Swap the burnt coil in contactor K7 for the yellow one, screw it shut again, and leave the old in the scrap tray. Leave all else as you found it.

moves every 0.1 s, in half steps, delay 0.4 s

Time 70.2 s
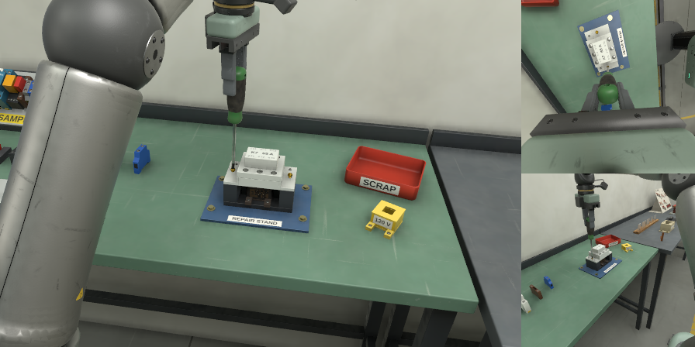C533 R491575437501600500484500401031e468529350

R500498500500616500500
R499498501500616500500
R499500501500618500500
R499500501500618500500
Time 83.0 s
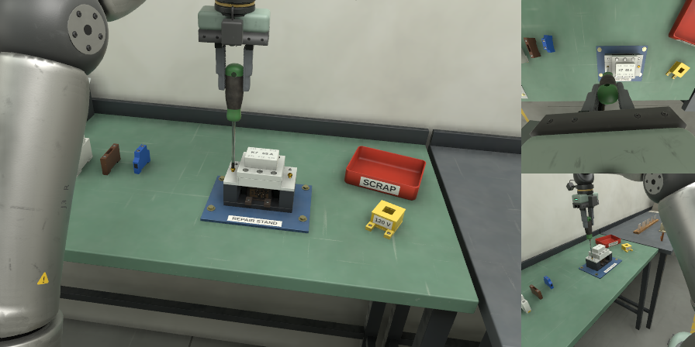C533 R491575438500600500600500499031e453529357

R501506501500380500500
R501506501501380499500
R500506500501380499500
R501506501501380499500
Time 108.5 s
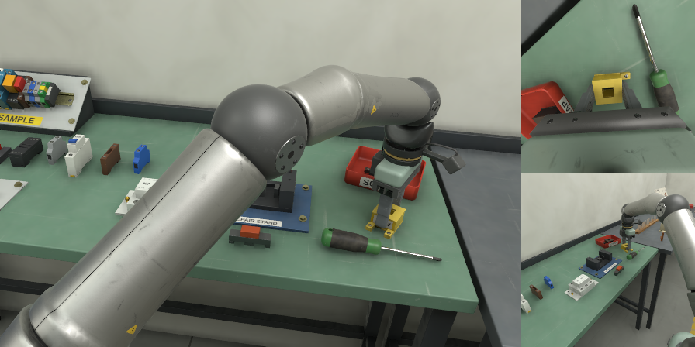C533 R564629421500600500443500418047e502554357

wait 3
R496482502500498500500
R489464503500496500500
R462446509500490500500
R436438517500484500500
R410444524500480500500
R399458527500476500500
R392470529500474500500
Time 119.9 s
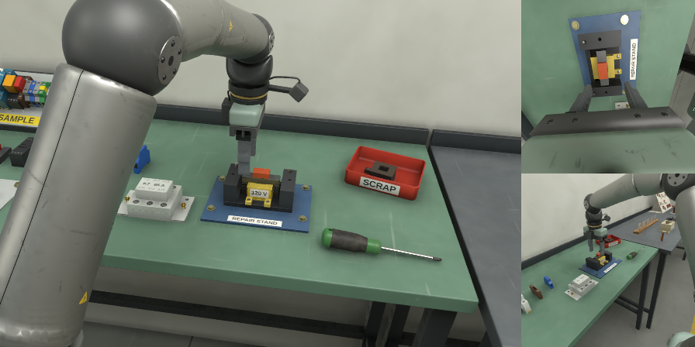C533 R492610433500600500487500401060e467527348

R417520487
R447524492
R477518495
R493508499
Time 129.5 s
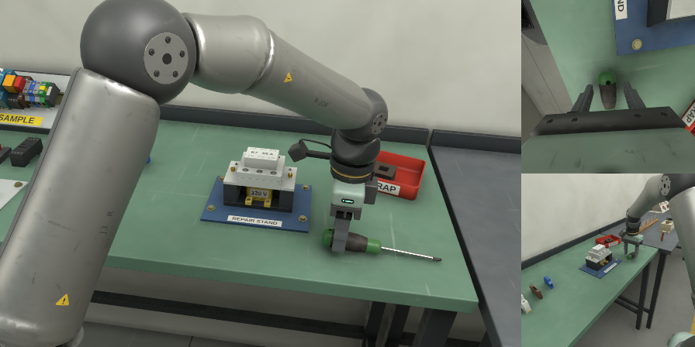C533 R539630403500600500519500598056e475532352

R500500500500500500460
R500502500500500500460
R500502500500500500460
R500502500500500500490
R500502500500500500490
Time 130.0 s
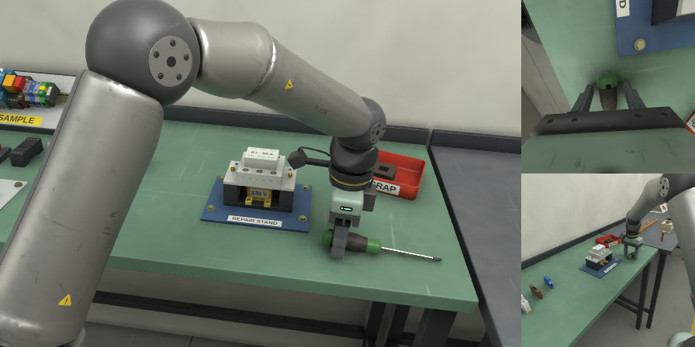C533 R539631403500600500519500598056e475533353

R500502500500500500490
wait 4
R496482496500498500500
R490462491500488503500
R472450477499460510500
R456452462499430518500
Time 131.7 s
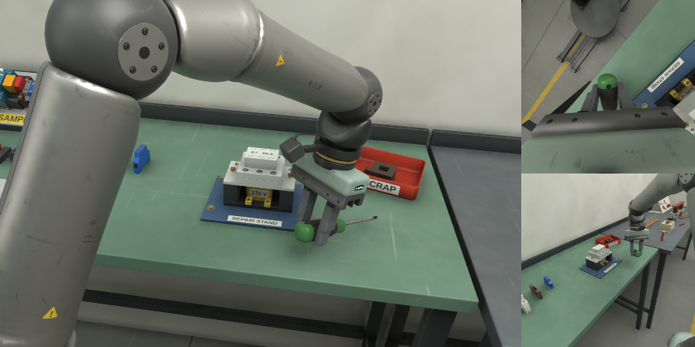C533 R522616388483596479424500565033e471526341

R482466516497476500500
R496460534507492498500
R503450547515500498500
R507442561524500498500
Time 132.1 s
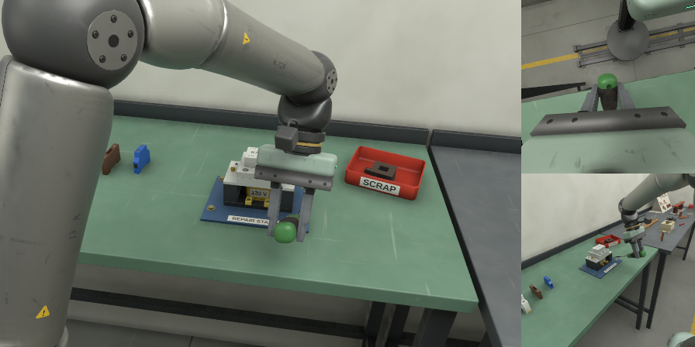C533 R512609382493591460401500516033e465523339

R509442573527498497500
R509446576527500497500
R513454580525502496500
R512462584527500495500
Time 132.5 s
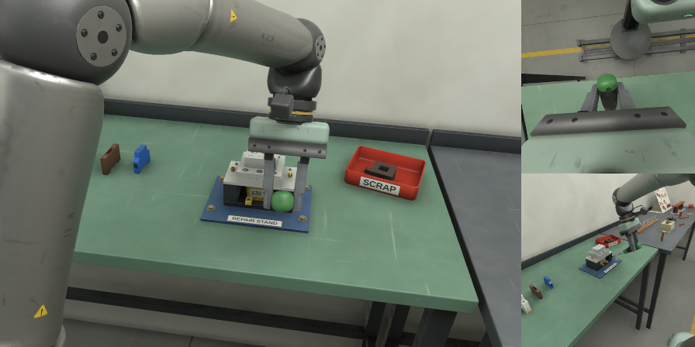C533 R512598392496595468401501514032e464523338

R512474584527500495500
R512482579525500496500
R510490563520500499500
R508496548515500498500
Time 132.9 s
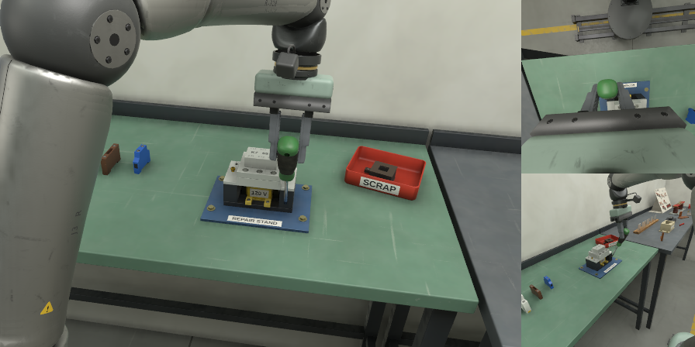C533 R514588408498599485401500513032e465525342

R504500528513500498500
R502500513
hold
hold
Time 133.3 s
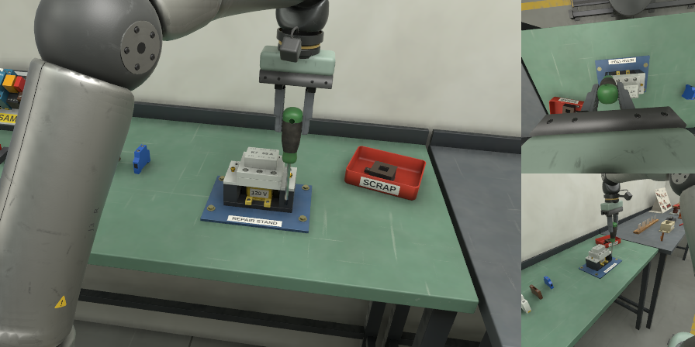C533 R516585422499600497401500513032e468528347

hold
R500484494503486500500
R500468489503466500500
R500454489503436500500
R500450494500408500500
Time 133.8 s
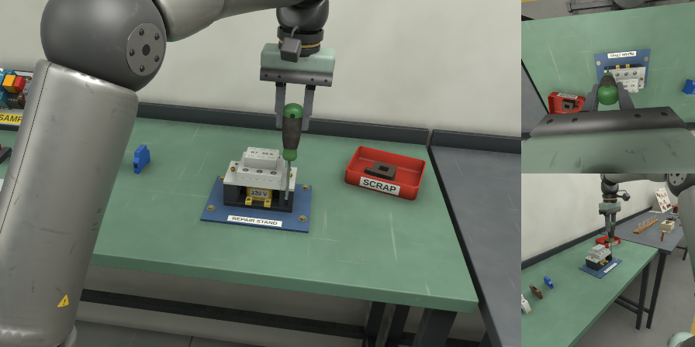C533 R516585424499600499401500513031e468528348

R502454507499396499500
R504458517500392500500
R505468529500390500500
R509480538500392500500
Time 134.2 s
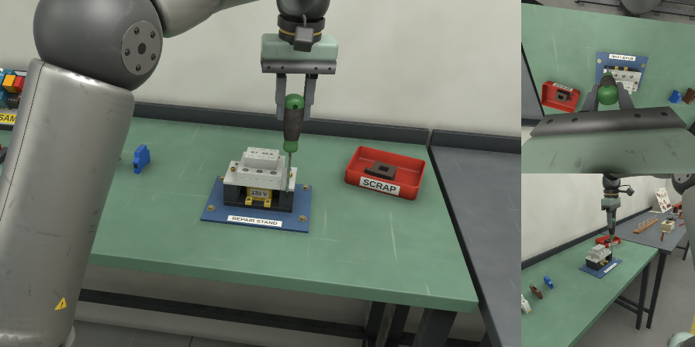C533 R516578422500600501403500477031e469527345

R510494545500404500500
R512504543500416500500
R505510527500420500500
R500512511500416500500
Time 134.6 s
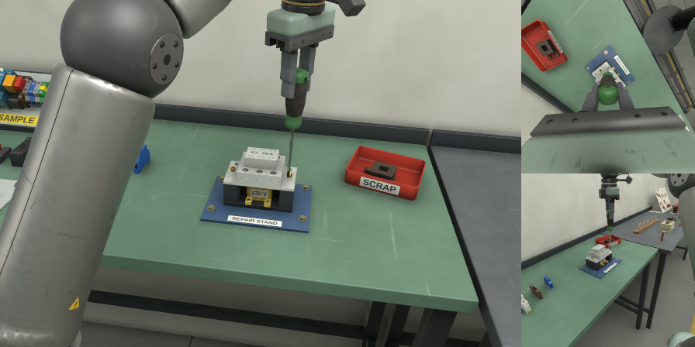C533 R517569427500600500451500413031e475532351

R500510500503408500500
R500512500501404501500
R501508499500418500500
R500508500500442500500
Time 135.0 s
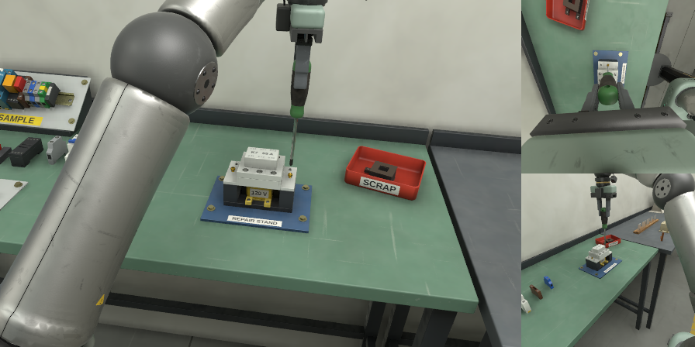C533 R519571434500600499514499401031e479537357

R500504500500470500500
R500500500500488500500
hold
hold
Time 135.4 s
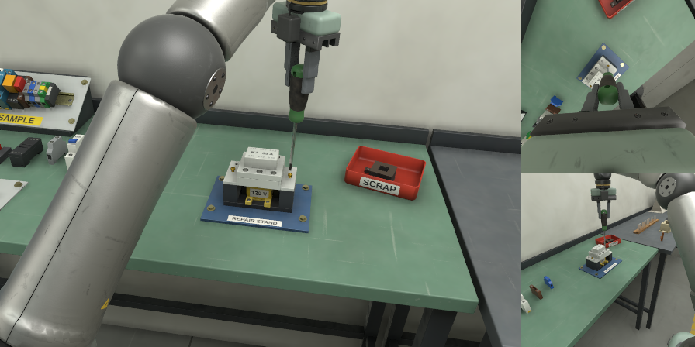C533 R519573434500600500571500429031e481537355

hold
R499502499
R498504496
R500510497
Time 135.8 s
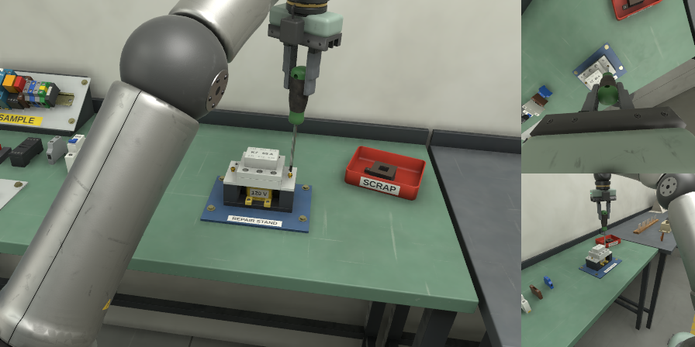C533 R519573434500600500577500436031e481537355

R500514500
R500510500
hold
hold
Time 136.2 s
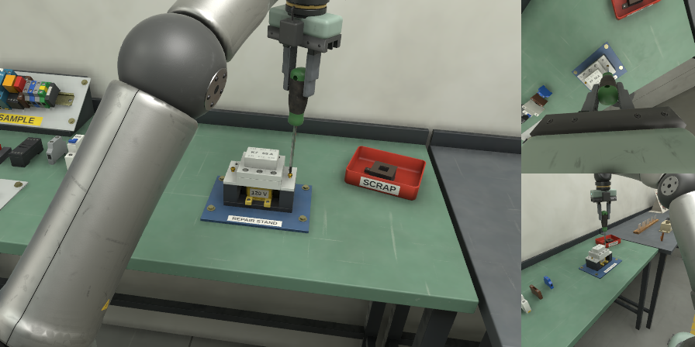C533 R519574433500600500577500436031e481536354

R501508501499528501500
R500508500500560500500
R500510500500588500500
R497508500500608500500
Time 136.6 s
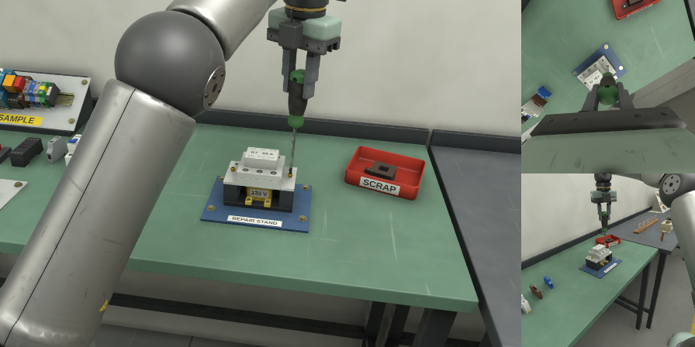C533 R518574433500600500577500436031e481536353

R499506501499616501500
R499506501499620501500
R499508501500620500500
R496508502500618500500
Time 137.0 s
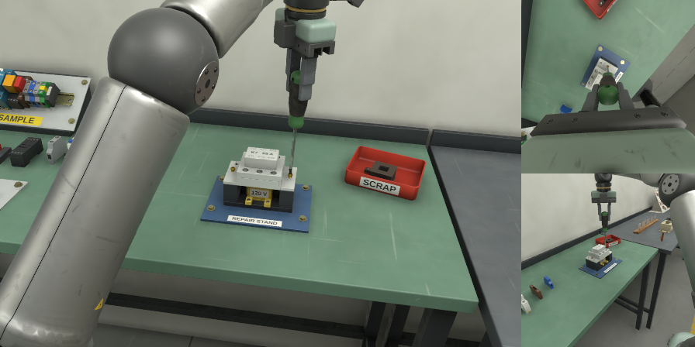C533 R518575433500600500526500403031e478535354

R497508503500618500500
R499508504500620500500
R499508504501620501500
R499508504501618501500
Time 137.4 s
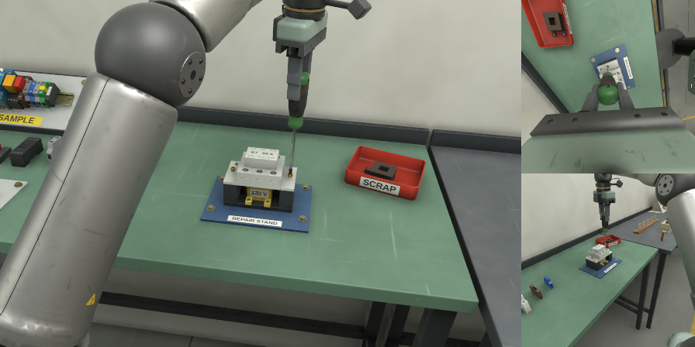C533 R518575433501600500441500419031e475534355

R500508506500618500500
R499508507500620500500
R500508506501620501500
R502508504503620500500
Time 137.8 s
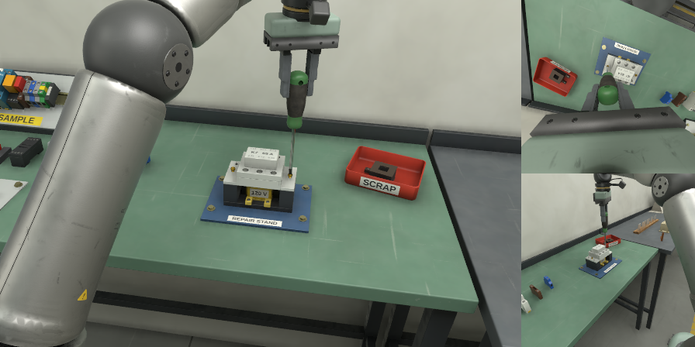C533 R518575433500600500400500496031e472534357

R502508504500618500500e493500505
R503508506500620500500e495502506
R503508506500620500500
R502508504501618499500
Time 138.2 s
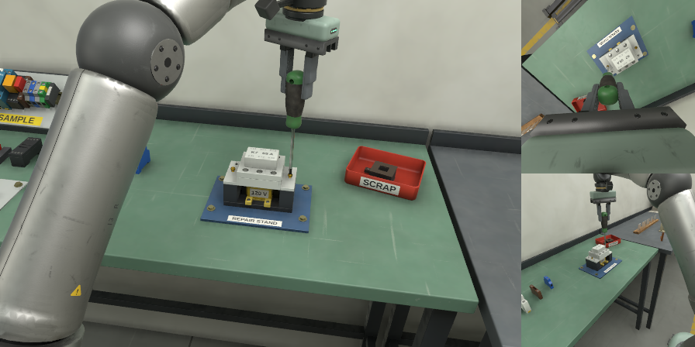C533 R518575434500600500435500576031e470535359

R503508503501618499500
R503506503501608499500
R503498503500544500500
R500492503501468499500
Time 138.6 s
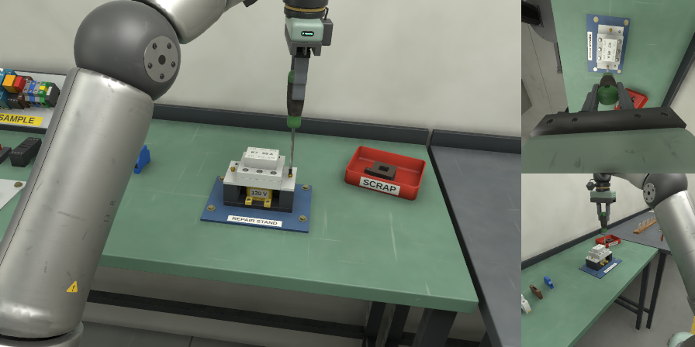C533 R518575434500600500518500598031e468536361

R499490501501418499500
R497494500501394499500
R497500500500384500500
R499500499499382501500
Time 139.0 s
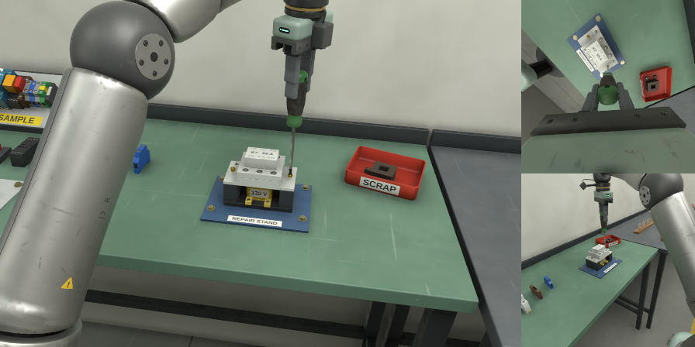C533 R518574434500600500548500588031e468536362

R499500499500382500500
R499500499500382500500
R497498497500382500500
R501500499500382500500
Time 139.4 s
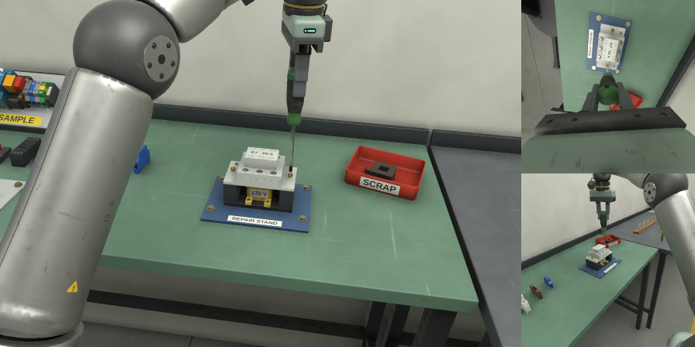C533 R518574434500600500466500594031e470535360

R500500497500382500500
R500500497500382500500
R501500499500382500500
R501500499500382500500
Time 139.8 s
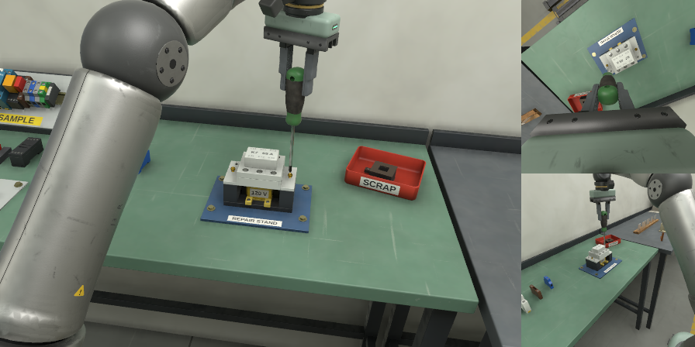C533 R518574434500600500405500532031e472535358

R501500499500382500500
R501498499500382500500
R503500500500382500500
R503500500501382499500
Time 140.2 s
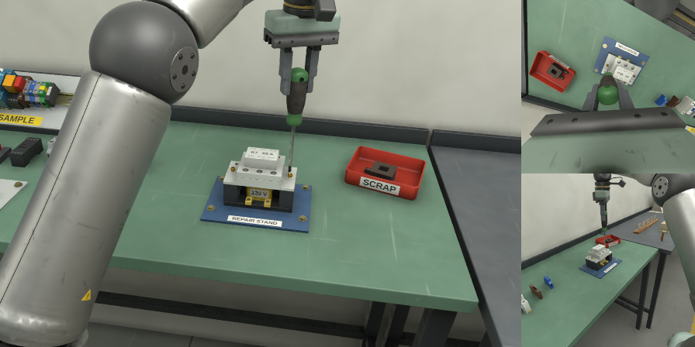C533 R518574434500600500416500446031e475535356

R501500501501382499500
R501498501500382500500
R501500501500382500500
R501500501500390500500
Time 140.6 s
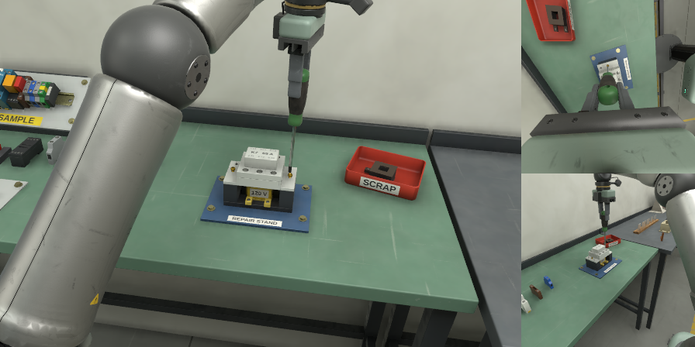C533 R518574433500600500489500401031e478535355

R500508500500432500500
R501516501500476500500
hold
R500506500
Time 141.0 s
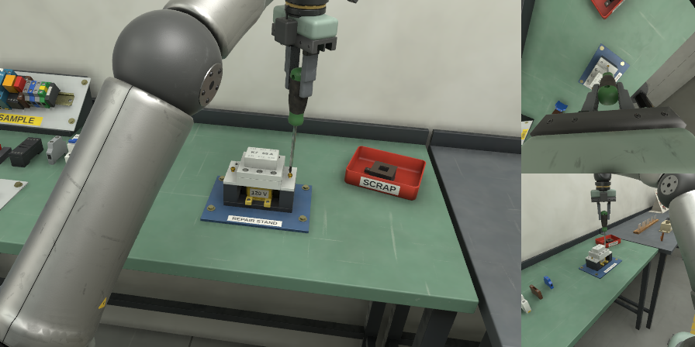C533 R518574434500600500570500428031e481536354

hold
hold
R501506501499528501500
R501506499499560501500
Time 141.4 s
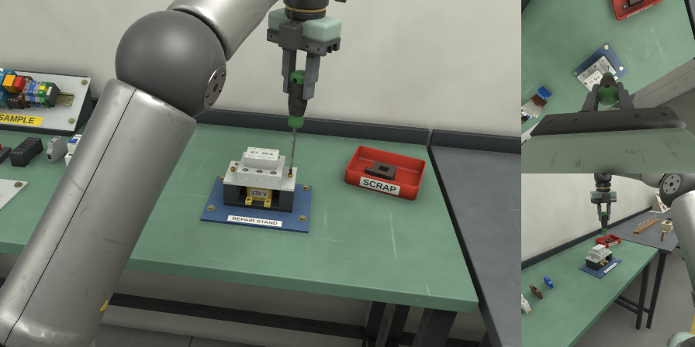C533 R519575434500600500577500436031e481536353

R499506499500590500500
R499506499500610500500
R497506500499618501500
R497506500499620501500
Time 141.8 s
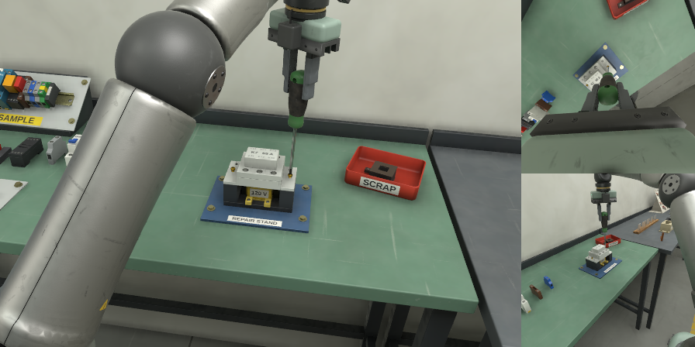C533 R519575434500600500562500421031e480536354

R496506502499620501500
R497506503500620503500
R497506503501620501500
R496506504501620501500
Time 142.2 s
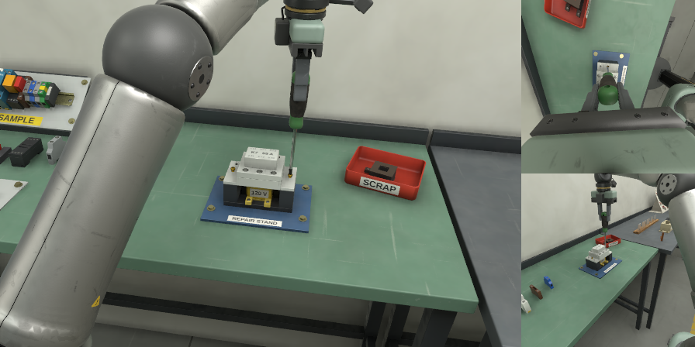C533 R518575433501600500482500402031e477535355

R496506504501622501500
R497506506501622501500
R497506506501620501500
R499506507501620501500
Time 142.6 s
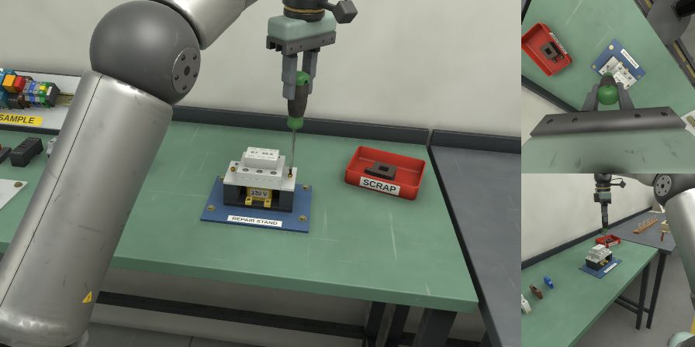C533 R518575433501600500412500452031e474534356

R500506506503620500500
R500506506503620500500
R500506506503620500500
R503506506503622500500
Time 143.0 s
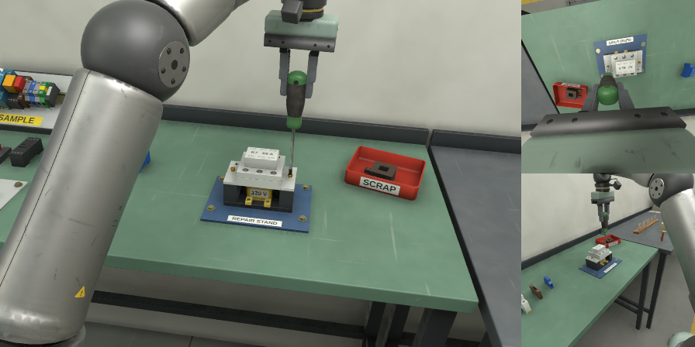C533 R518575434500600499408501539031e471535359

R503506506501622499500
R503506506501620499500
R503506503501620499500
R504506501501608499500
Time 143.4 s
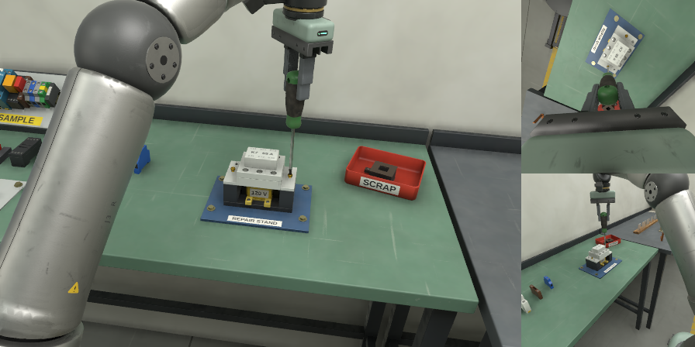C533 R518575434499600499474501596031e469536361

R503498503501544499500
R500492503501470499500
R499490501501420499500
R499494501501394499500
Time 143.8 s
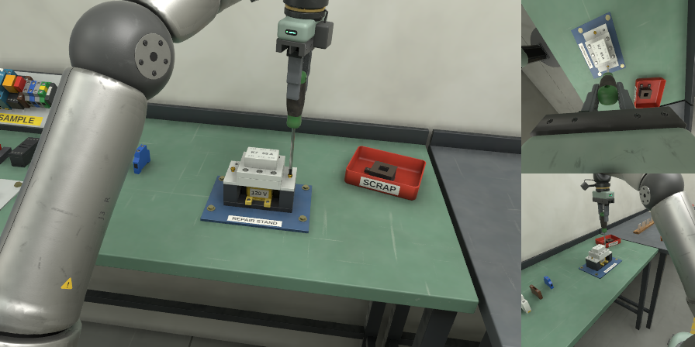C533 R518575434499600500556501583031e467536363

R497498500501384499500
R499500499500382500500
R497498497500382500500
R499500499500382500500
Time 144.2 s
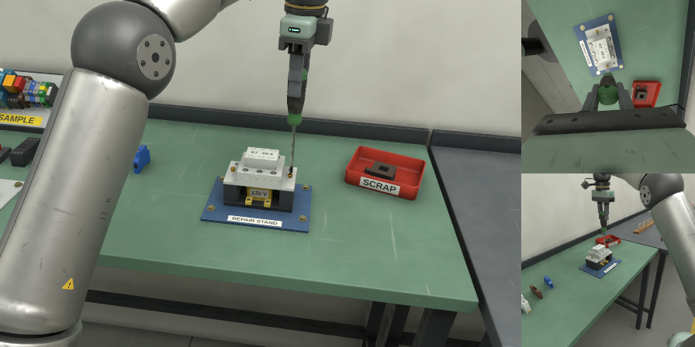C533 R518574435500600500510500600031e468536362

R499498499500382500500
R501500499500382500500
R501500499500382500500
R500500497500382500500
